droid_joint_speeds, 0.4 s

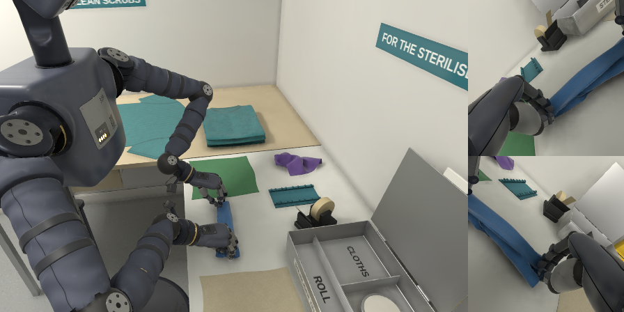R joints 52 41 -106 119 -14 -61 91, 420 -66 879, 25 10 -96, 89 38 27, 0, tips 15 41 122, 21 54 125, 4 55 124, -13 51 122, -27 54 109. L joints 58 38 -123 125 -13 -92 118, 379 132 876, 27 2 -96, -96 -5 -27, 0, tips 15 -41 123, 21 -54 125, 4 -52 125, -13 -48 122, -28 -50 109. Torso joints 812. Base. Camera 496 -663 1611, -6 83 -56, 100 6 -1

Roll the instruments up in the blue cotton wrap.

[0.00, 0.00, 0.00, 0.00, 0.02, 0.01, 0.00, 1.00, 0.000, 0.000, 0.000, 0.000, 0.000, 0.000, 0.000, 0.000, 0.000, 0.000, 0.000, 0.000, 0.000, 0.000, 0.000, 0.00, 0.01, 0.01, 0.01, 0.03, 0.03, 0.00, 1.00, 0.000, 0.000, 0.000, 0.000, 0.000, 0.000, 0.000, 0.000, 0.000, 0.000, 0.000, 0.000, 0.000, 0.000, 0.000, 0.000, 0.000, 0.000, 0.000]
